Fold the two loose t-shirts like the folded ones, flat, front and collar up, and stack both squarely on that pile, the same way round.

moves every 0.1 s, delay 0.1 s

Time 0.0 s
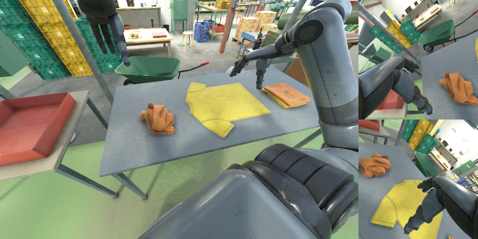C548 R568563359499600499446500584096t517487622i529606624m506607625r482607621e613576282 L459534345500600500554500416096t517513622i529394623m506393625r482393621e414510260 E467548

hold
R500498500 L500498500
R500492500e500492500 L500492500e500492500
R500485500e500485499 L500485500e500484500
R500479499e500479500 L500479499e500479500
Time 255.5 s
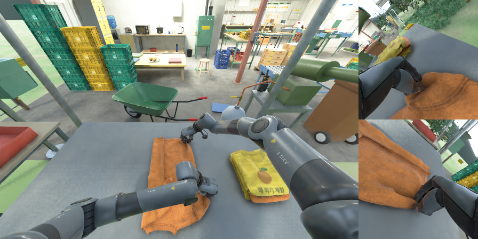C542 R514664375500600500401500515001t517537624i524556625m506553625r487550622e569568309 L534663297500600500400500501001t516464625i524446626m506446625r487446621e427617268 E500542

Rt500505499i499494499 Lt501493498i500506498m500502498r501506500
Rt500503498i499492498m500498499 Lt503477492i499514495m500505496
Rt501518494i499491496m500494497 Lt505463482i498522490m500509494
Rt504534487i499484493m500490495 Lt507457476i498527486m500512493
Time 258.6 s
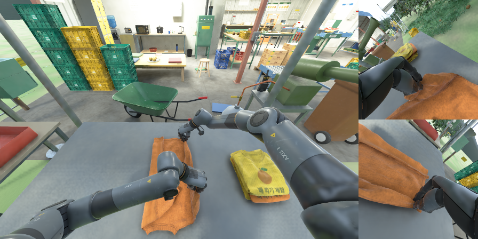C542 R511658375506600499401506515000t516540625i524553625m506551626r487548621e567561310 L520645297506600500400506501000t515461624i524447626m506448625r487452621e412612264 E500542

R493498500499500496500e491501501 L477497499500500496500
R493498500499500495500e490501501 L477499499500500496500
R493499500500500495500 L477500500500500496500
R493500500500500496500 L477502500500500496500
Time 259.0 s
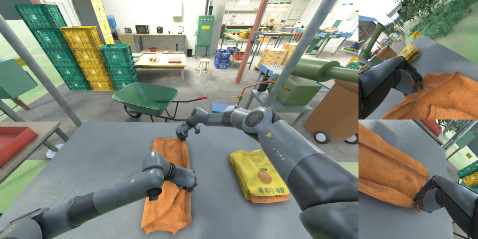C542 R508657375513599498402513514000t516540625i524553625m506551626r487548621e563562310 L510643296513599500401513501000t515461624i524447626m506448625r487452621e402608257 E500542

R493500501499500496500 L478504500500500496500
R494501500499500496500e489505500 L479506500500500496500
R494501500500500496500e492506500 L480508500499500496500t508460477
R495502500500500496500 L482510500499500496500
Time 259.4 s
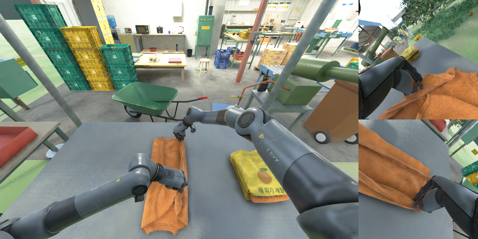C542 R505657375520598497403520514000t516540625i524553625m506551626r487548621e557563310 L499645296520598500402520500000t515461624i524447626m506448625r487452621e391601249 E500542

R495502500499500496500 L484510500500500496500
L490506500
R499500500500500499500
R501500500
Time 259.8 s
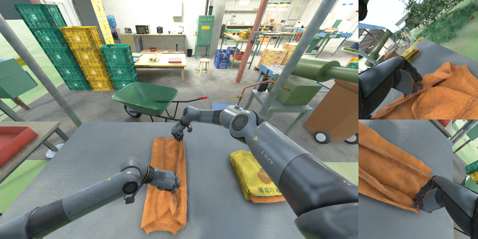C542 R503658375524597496404524514000t516540624i524553625m506551626r487548621e554564310 L494648296525597500403525500000t515461624i524447626m506448625r487452621e388598246 E500542

hold
hold
hold
hold
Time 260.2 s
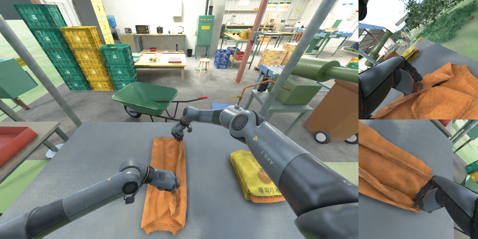C542 R503658375524597497404525514000t516540624i524553625m506551626r487548621e554564310 L494648296525597500403525500000t515461624i524447626m506448625r487452621e388598246 E500542

hold
L500500500
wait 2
R499501500500500499500 L497504500500500499500
R498501500500500498500 L494508500500500497500
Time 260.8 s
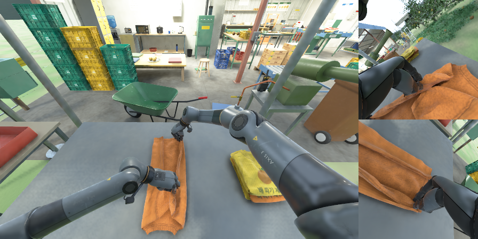C542 R503658375524597497404525514000t516540624i524553625m506551626r487548621e554564310 L494648297525597500403525500000t515461624i524447626m506448625r487452621e388598246 E500542

R496502500499500497500e492509497 L491510499500500496500
R496502500499500496500e490512497 L490512499500500496500
R497503500500500496500e490511497 L491513500500500496500
R496504500500500496500e488511497 L492513500500500497500
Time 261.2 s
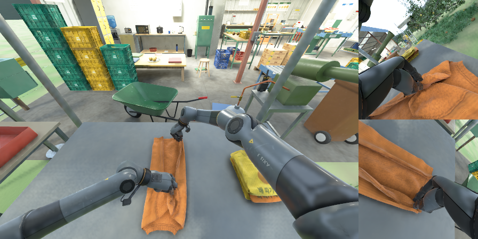C542 R502659376529595496406530514000t516540624i524553625m506551626r487548621e550568309 L491653296530595500405530500000t515461623i524447626m506448625r487452621e387596243 E500542

R496504500500500497500 L493511500500500497500
R497504500499500497500 L494509500
L496505500
hold
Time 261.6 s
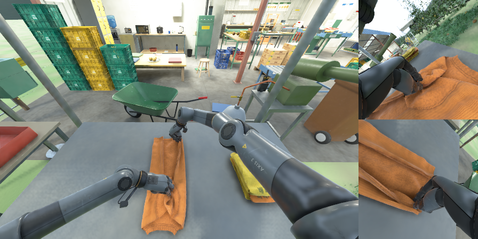C542 R501660376533594495407534514000t516540624i524553625m506551626r487548621e546572307 L488657297534594500406534501000t515461623i524447626m506447625r487452621e386596241 E500542

hold
R500500500
hold
hold
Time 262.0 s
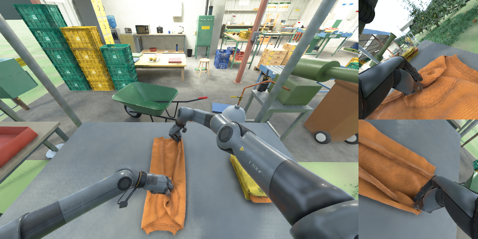C542 R501660376534594495407534514000t516540624i524553625m506551626r487548621e545573307 L487657297534594500406534500000t515461623i524447626m506447625r487452621e386596241 E500542

hold
R499500500501500502500t507541477i498477488m500487492r500501501 L499500500500500501500t507462480i498525488m500511494r500499500
R498500500501500504500t504524488i499489494m500497496r499508501 L498500500500500503500t505478490i499511495m500502497r499492500
R498499500501500505500t502498497i501508499m500511498r499517501e509501502 L498500499500500505500t502502498i501492499m500490499r499486501
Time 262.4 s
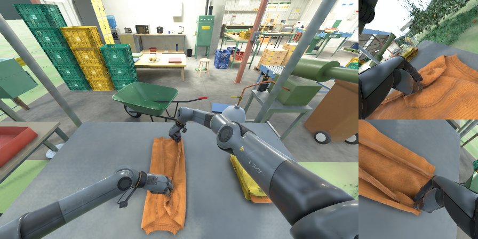C542 R501660376533594495407533514000t516540624i524553625m506551626r487548621e546572307 L487657297533594500406533500000t515461623i524446626m506447625r487452621e386595241 E500542

R497500499500499505500t501484499i501514499m500516499r498519500 L498499500500500505500t502515500i501485500m500484500r499484500
R498500500501500504500t501481500i502516500m500516500 L497499500500500505500t502518501i502482500m500485501
R497500500501500504500i501512500r499507499 L497499500500500505500t501516501i501488499m500490501r499491499
R497499500501500505500t500494500i500504500m500504500 L497500500500500504500t500506500i500497499m500497500
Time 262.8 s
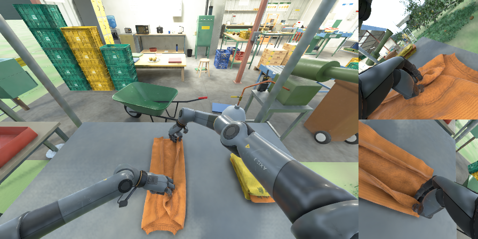C542 R499661375526596496405527514019t517530623i525565624m506566624r486566621e549572308 L486657296526596500404526500020t517470623i525434626m506433624r486437621e386595242 E500542

R497500500501500505500r500501500 L497500500500500504500
R497500500500500505500t500501500m500499500 L498500500500500505500t500499500i500502500m500501500r500498500
R498500500500500504500 L497499500500500505500
R498500500501500504500 L496499500500500505500
